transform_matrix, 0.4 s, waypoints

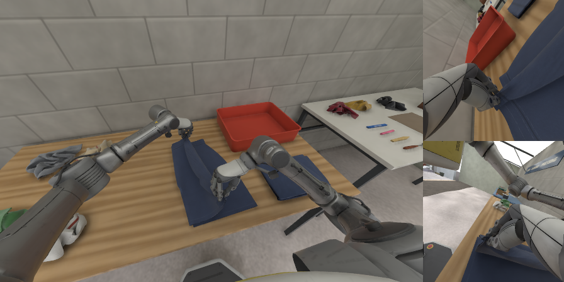R 356 -110 136, -24 32 -92, 8 95 31, 0, tips 17 41 135, 26 53 135, 8 52 136, -11 52 131. L 774 -29 88, 29 6 -95, -22 98 0, 1, tips 17 -41 134, 24 -59 136, 6 -58 136, -11 -51 132. Base. Head -14 43. Camera 136 -22 631, 70 -18 -69, -25 -97 0
right matrix: -0.968 0.078 -0.239 0.356 -0.001 0.949 0.315 -0.110 0.252 0.305 -0.918 0.136; gripper: 0.000; thumb: 0.017 0.041 0.135; index: 0.026 0.053 0.135; middle: 0.008 0.052 0.136; ring: -0.011 0.052 0.131
left matrix: -0.931 -0.220 0.292 0.774 -0.211 0.975 0.064 -0.029 -0.299 -0.002 -0.954 0.088; gripper: 0.001; thumb: 0.017 -0.041 0.134; index: 0.024 -0.059 0.136; middle: 0.006 -0.058 0.136; ring: -0.011 -0.051 0.132
base: 0.000 0.000 0.000
head: -0.248 0.753

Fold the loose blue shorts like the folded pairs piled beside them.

right matrix: -0.975 0.092 -0.201 0.357 0.003 0.916 0.402 -0.160 0.221 0.392 -0.893 0.100; thumb: 0.022 0.078 0.117; index: 0.019 0.033 0.125; middle: 0.005 0.042 0.129; ring: -0.011 0.051 0.131
left matrix: -0.914 -0.239 0.327 0.774 -0.227 0.971 0.075 -0.053 -0.336 -0.006 -0.942 0.068; gripper: 0.000; thumb: 0.021 -0.076 0.117; index: 0.021 -0.038 0.126; middle: 0.006 -0.047 0.130; ring: -0.011 -0.052 0.132
